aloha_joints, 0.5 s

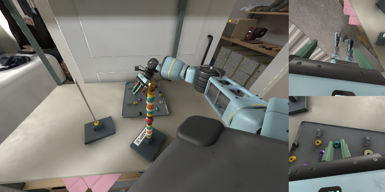R joints 104 55 -81 60 -54 71 -79, 619 -377 42, 18 65 -74, 96 -27 0, 21. L joints 154 48 -85 128 129 -99 84, 318 181 287, 0 0 -100, 0 -100 0, 110. Torso joints 391. Base. Head -43 40. Camera 182 -58 464, 56 -52 -65, -68 -73 0
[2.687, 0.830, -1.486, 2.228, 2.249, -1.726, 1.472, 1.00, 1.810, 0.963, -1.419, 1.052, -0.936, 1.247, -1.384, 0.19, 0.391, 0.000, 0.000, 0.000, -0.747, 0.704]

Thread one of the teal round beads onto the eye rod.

[2.687, 0.829, -1.486, 2.228, 2.249, -1.726, 1.472, 1.00, 1.955, 1.034, -1.388, 1.342, -0.999, 1.254, -1.083, 0.14, 0.392, 0.000, 0.000, 0.000, -0.744, 0.704]
